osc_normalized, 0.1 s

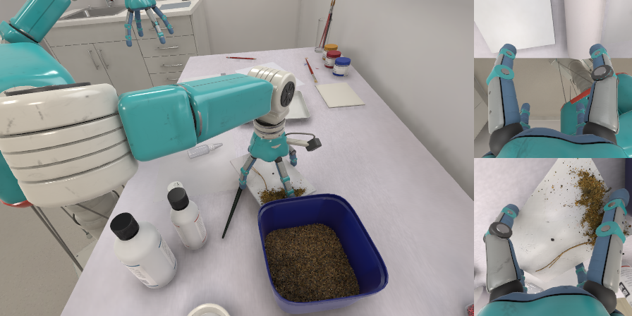R 370 -568 50, 2 1 -100, -95 31 -2, 124, tips 0 -69 123, 92 0 112, 0 68 123, -89 0 114. L 418 -36 262, 0 0 -100, 0 -100 0, 126, tips 0 73 123, 73 0 123, 0 -73 123, -73 0 123. Camera 88 -803 444, 46 57 -68, 72 -69 -8

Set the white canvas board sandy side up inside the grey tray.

[-0.001, 0.007, 0.003, -0.001, 0.001, 0.007, -0.72, 0.000, 0.000, 0.000, 0.000, 0.000, 0.000, 0.000, 0.000, 0.000, 0.000, 0.000, 0.000, 0.000, 0.000, 0.000, 0.000, 0.000, 0.000, -1.00, 0.000, 0.000, 0.000, 0.000, 0.000, 0.000, 0.000, 0.000, 0.000, 0.000, 0.000, 0.000]
